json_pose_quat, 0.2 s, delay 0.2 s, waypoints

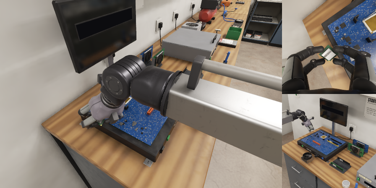R 1029 -11 100, 52 0 -85, -43 -87 -26, 20, tips 19 -19 130, 18 17 130, -18 17 130, -18 -18 130. Camera 745 184 476, 40 -65 -65, -85 -52 -1
{"arm": {"position": [1.029, -0.011, 0.100], "rotation": [0.070, -0.931, 0.248, -0.260], "gripper": 0.020, "thumb": [0.019, -0.019, 0.130], "index": [0.018, 0.017, 0.130], "middle": [-0.018, 0.017, 0.130], "ring": [-0.018, -0.018, 0.130]}}

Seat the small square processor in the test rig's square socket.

{"arm": {"position": [1.028, -0.125, 0.122], "rotation": [0.102, -0.886, 0.311, -0.329], "gripper": 0.005, "thumb": [0.019, -0.016, 0.128], "index": [0.018, 0.010, 0.127], "middle": [-0.018, 0.010, 0.127], "ring": [-0.018, -0.010, 0.127]}}
